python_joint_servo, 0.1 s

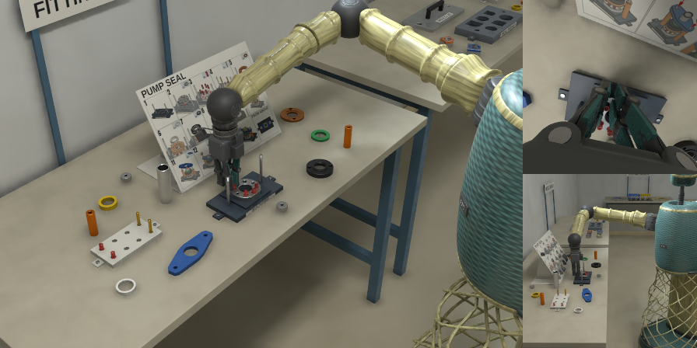R joints 102 53 70 104 95 79 -92, 736 -288 54, -1 -1 -100, -63 -77 1, 10. Torso joints 620. Base. Camera 632 1157 1112, 1 -81 -58, -100 -1 0
arm.servo_j([1.786, 0.931, 1.222, 1.817, 1.660, 1.383, -1.602])
arm.gripper.move(0.010)
torso.move(0.620)
base.move(0.000, 0.000, 0.000)

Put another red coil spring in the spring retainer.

arm.gripper.move(0.015)
